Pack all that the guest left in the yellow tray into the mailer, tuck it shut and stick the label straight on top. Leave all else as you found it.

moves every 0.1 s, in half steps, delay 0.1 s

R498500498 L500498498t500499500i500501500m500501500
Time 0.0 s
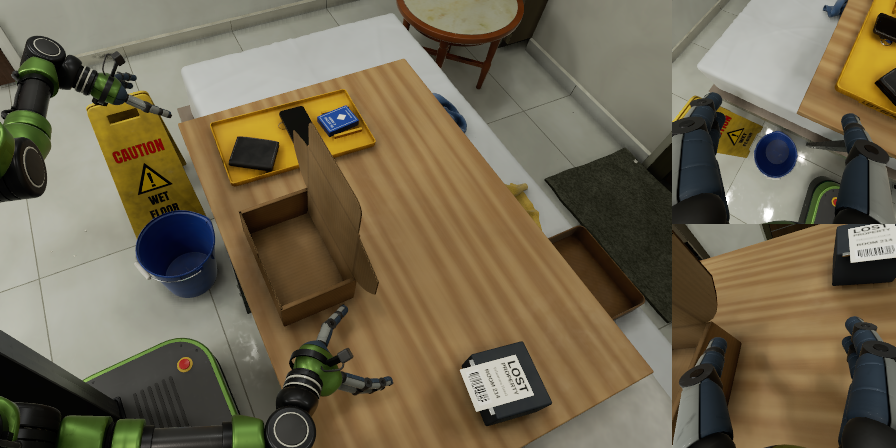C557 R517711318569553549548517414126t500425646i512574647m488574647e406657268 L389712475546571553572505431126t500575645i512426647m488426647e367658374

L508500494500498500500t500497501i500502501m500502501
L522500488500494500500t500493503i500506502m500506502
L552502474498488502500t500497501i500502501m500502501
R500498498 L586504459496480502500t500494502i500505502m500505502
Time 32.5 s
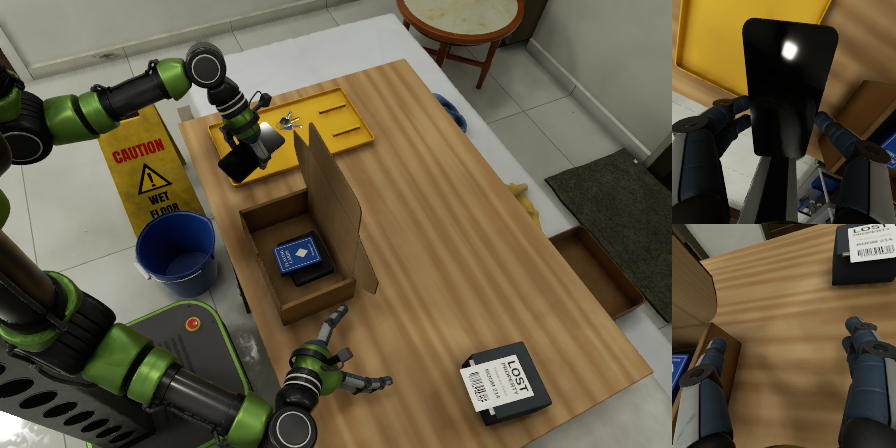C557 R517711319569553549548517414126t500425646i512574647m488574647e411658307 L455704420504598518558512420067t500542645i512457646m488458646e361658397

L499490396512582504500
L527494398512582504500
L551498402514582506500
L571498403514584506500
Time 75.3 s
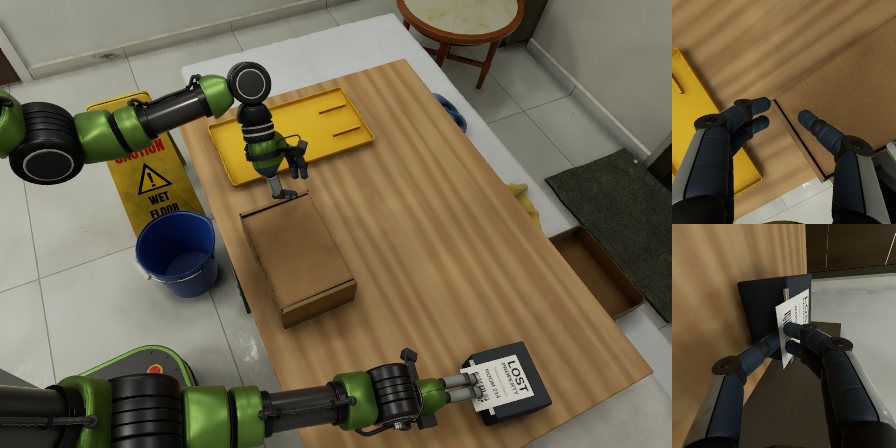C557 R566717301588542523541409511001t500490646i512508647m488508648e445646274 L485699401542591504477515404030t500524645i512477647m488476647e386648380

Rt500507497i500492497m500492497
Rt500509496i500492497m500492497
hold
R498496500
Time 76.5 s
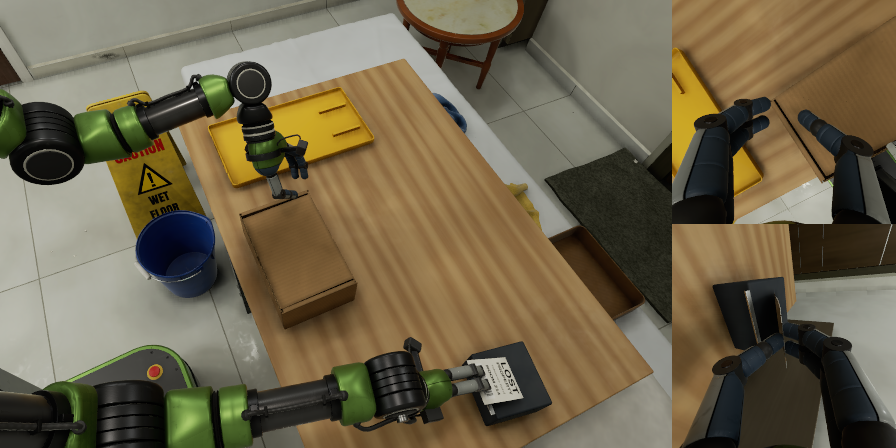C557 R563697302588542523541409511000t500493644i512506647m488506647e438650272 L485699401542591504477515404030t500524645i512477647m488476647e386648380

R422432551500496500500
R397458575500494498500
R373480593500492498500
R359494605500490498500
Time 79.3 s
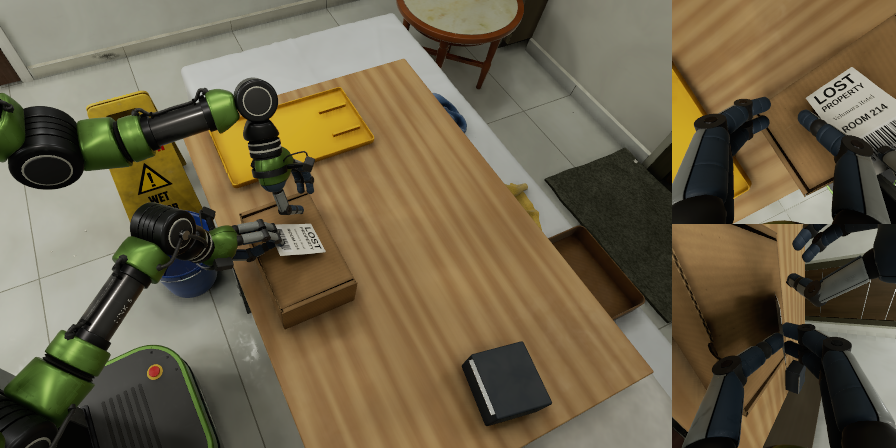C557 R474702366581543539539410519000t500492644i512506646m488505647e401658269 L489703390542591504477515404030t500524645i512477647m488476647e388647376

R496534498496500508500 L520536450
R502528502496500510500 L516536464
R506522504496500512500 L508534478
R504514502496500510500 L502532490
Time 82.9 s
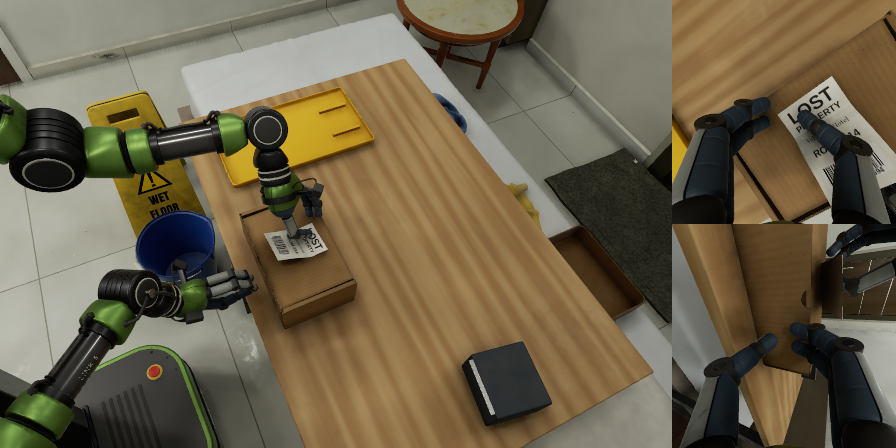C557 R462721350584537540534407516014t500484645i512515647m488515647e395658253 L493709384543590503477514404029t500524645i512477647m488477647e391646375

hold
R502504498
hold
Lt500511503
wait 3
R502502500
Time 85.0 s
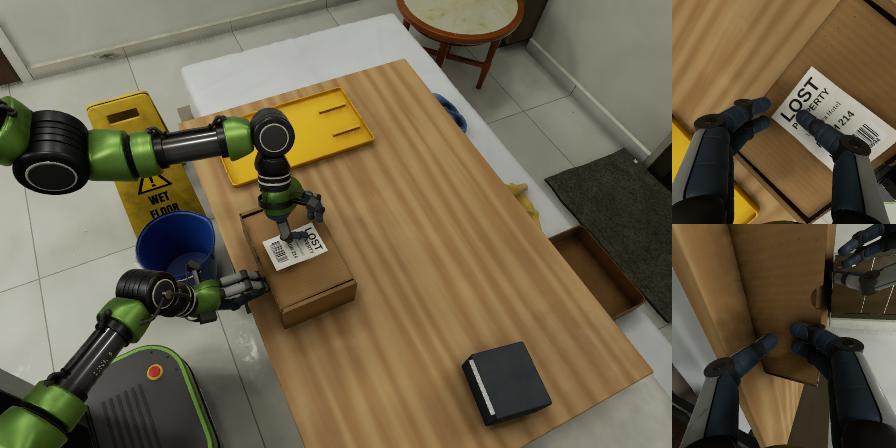C557 R467723352584538539534407516013t500484645i512515646m488514647e396658257 L489709380543590503452525416028t500522645i512477647m488477647e391647372

Rm500501500 L438514459t500514503
L440514460
L444514464t500513502
L450512468500498502500t500513502
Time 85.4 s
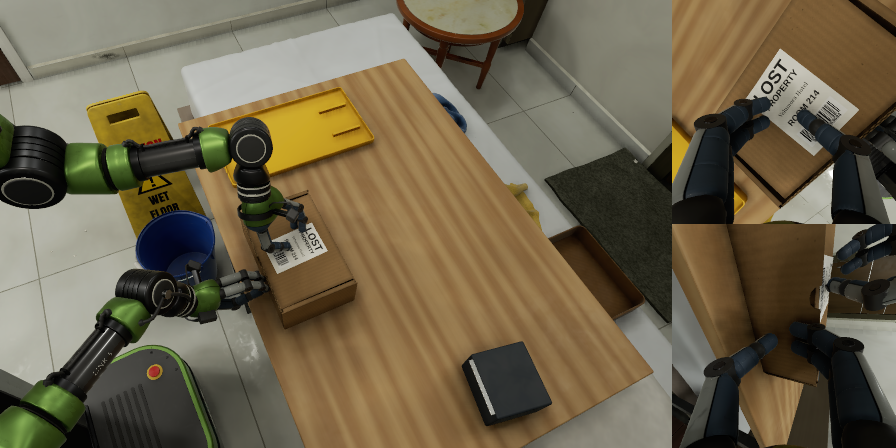C557 R467723352584538539534407516013t500484645i512515646m488515646e396658257 L481709375543590503452525416029t500524646i512477647m488477647e381651369

L462498478498494502500
Rt500495500i500505500m500506500 L482482492498490502500
R496500498t500487500i500516500m500516500 L524472514498492500500t500510501
R490500496t500483500i500523500m500524500 L566468531t500503500
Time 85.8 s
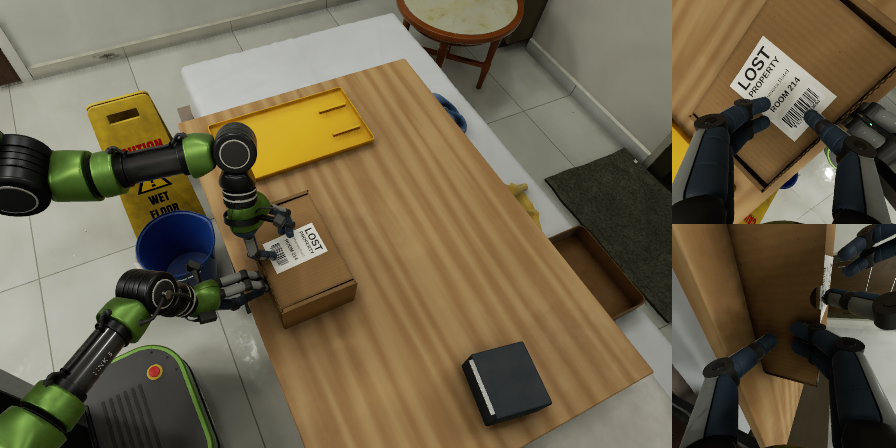C557 R467723352584538539534407516022t500479645i512518646m488519646e396658257 L478708373542591504456524414040t500535648i512477647m488477647e378653368

R480498490i500523499m500523499 L592478543t500492498
R472498484i500518499m500518499 L598492545t500489498
R464496476502502502500t500497500i500507500m500507500 L574510535
R460492468506502504500i500496501m500496501 L542524522
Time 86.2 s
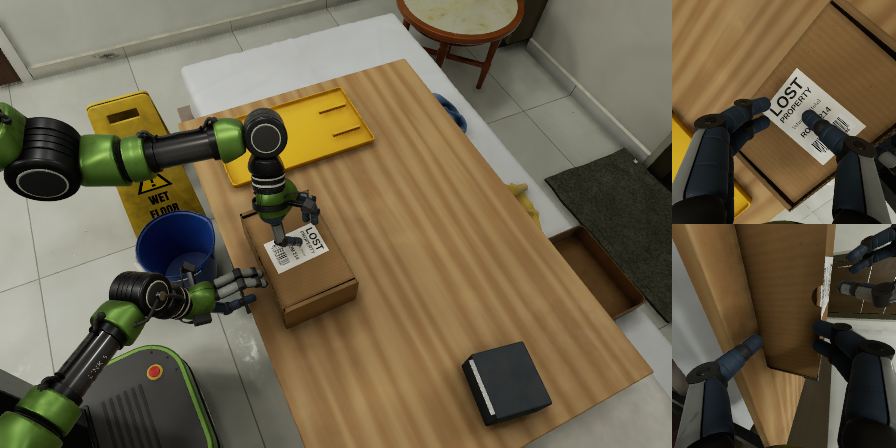C557 R463723350584538539534407516058t500467645i512541646m488542646e395658254 L493706380542591503456524413032t500526646i512477647m488477647e393645372

R470478458514506512500i500492501m500492501 L514528510
R486468446522510518500 L502524502
R504456440528514526500m500496500 L498514500
R515450436532516530500 L498512500
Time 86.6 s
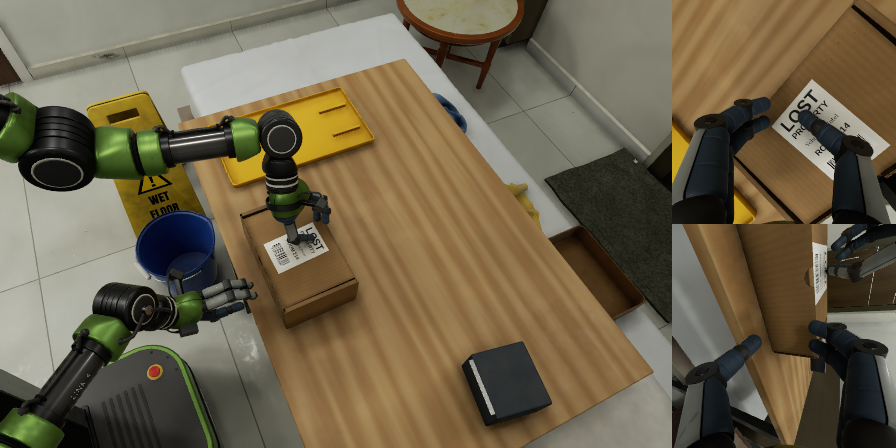C557 R460719342582541539543410504051t500466645i512534647m488534647e391656244 L495709380543590503456524413029t500523645i512477647m488477647e396643373

R521446434534516532500
R523444434534518530500m500499500 L498508502t500506501i500496500m500496500
R523444436534518530500 L498496502t500514501i500490500m500490500
R521446438534516528500 L496480502500498500500t500516501
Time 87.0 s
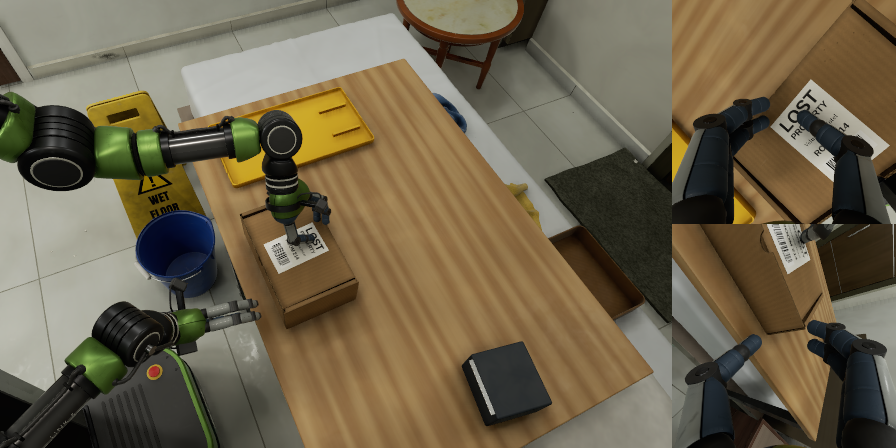C557 R464710331578549539558420483050t500466645i512533647m488533646e380653238 L495709381542591503456524413034t500525645i512473647m488474647e396643374

R520452444530514526500 L482454504498494496500t500516501
R514458452526512522500 L462432512494486490500
R510468466518510514500 L424428529486472478500t500499500
R504478476512506510500 L390436541480460468500t500495500
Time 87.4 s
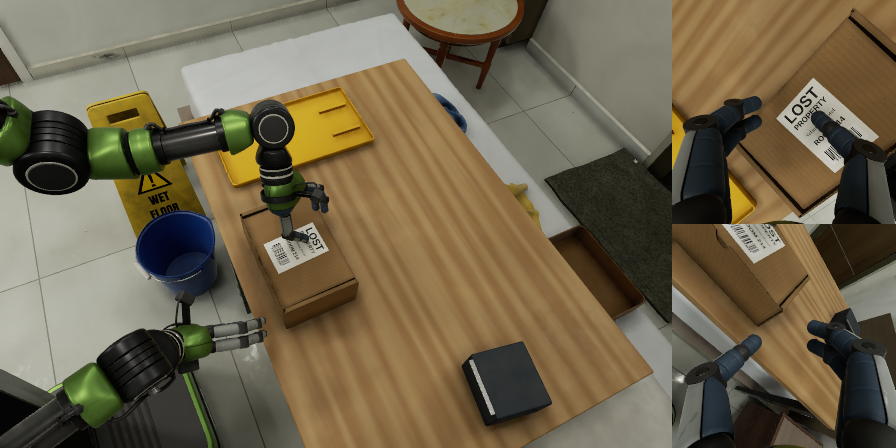C557 R467703323574553542566433467050t500466645i512533647m488533646e370651240 L491701383546589503463523410055t500539646i512467647m488467647e388648373

L364446553474450462500
R500494494504502502500 L354450557472446458500
L352452555470446458500
L360456551472448458500
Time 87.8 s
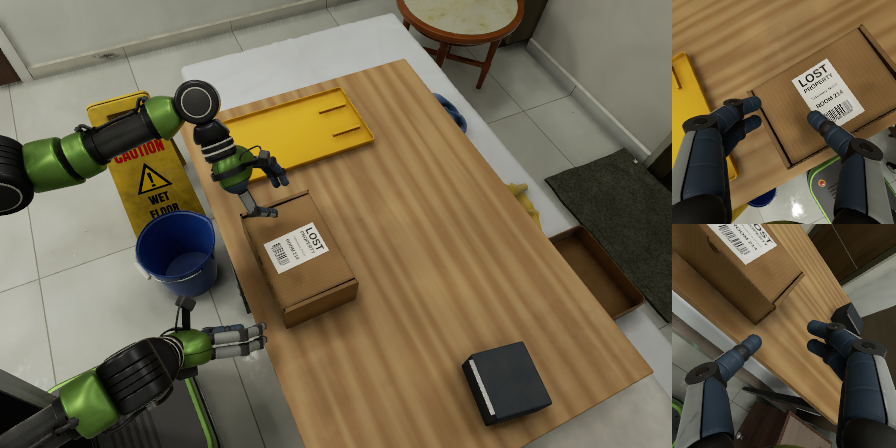C557 R467702322574553542567435464050t500466645i512533647m488533646e368651242 L469692392563577506494513401050t500535646i512467647m488467647e359658367

L386464541478456466500
L418472531484468474500
L452484518
L476492508496490492500
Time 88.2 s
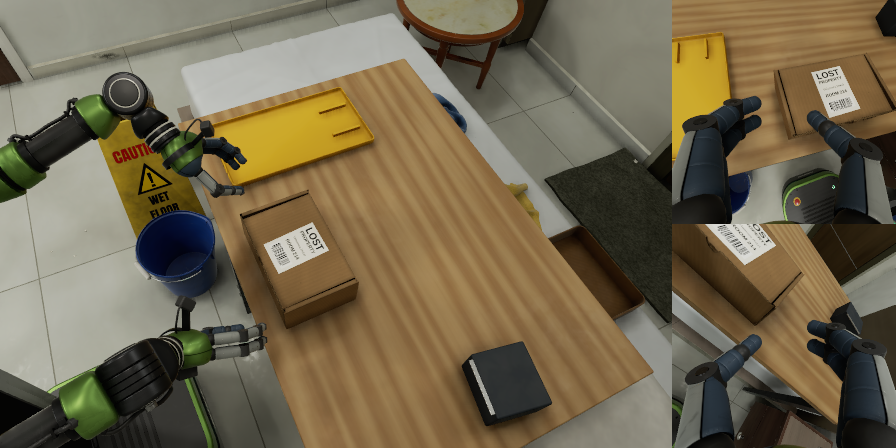C557 R467702321574553542567435464050t500466645i512533647m488533646e368651242 L454687398573568512515501401050t500535646i512467647m488467647e342658358

hold
hold
hold
hold
hold
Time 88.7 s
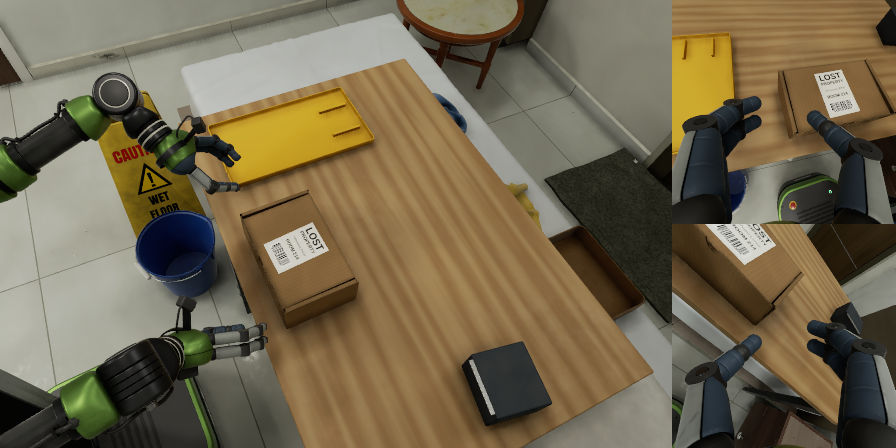C557 R467702322574553542567435464050t500466645i512533647m488533646e368651242 L453687398573567513517500402050t500535646i512467647m488467647e341658357

hold
R496498498
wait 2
R498500500
hold
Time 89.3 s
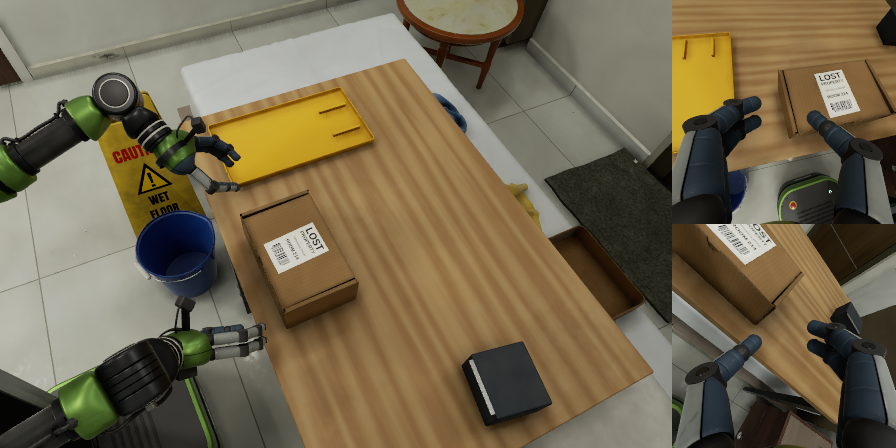C557 R467702321574553542567435464050t500466645i512533647m488533646e368650242 L453687398573567513517500402050t500535646i512467647m488467647e341658357

hold
hold
hold
hold
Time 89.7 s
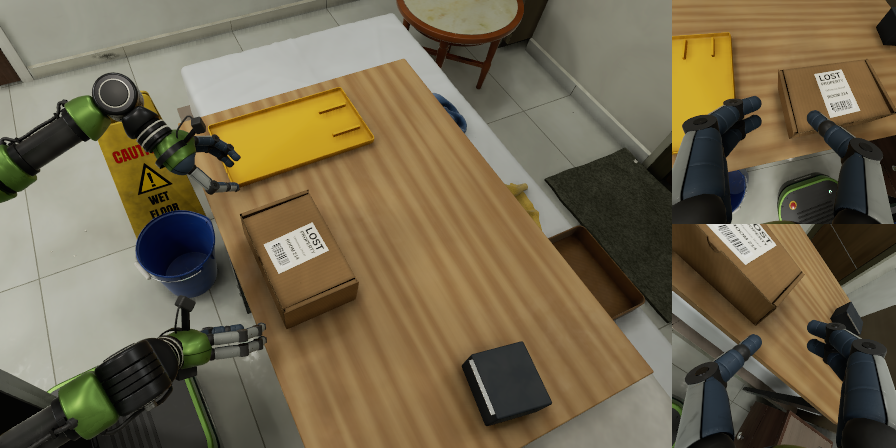C557 R467702322574553542567435464050t500466645i512533647m488533646e368651242 L453687398573567513517500402050t500535646i512467647m488467647e341658357

hold
hold
hold
hold
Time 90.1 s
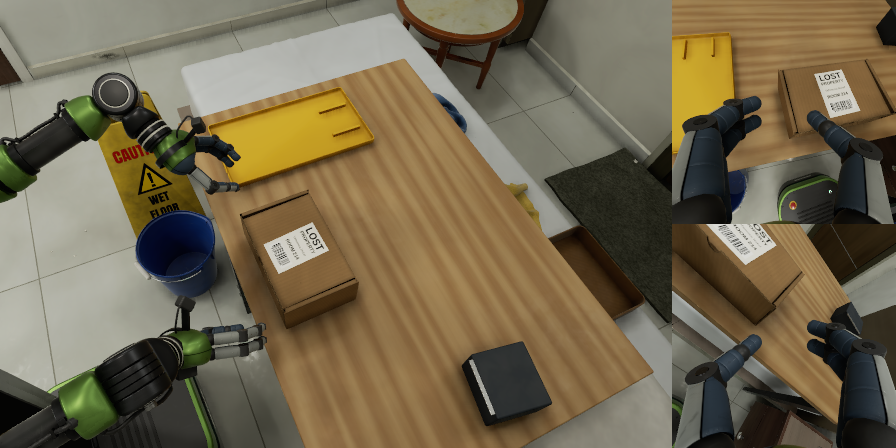C557 R467702322574553542567435464050t500466645i512533647m488533646e368651242 L453687398573567513517500402050t500535646i512467647m488467647e341658357

done
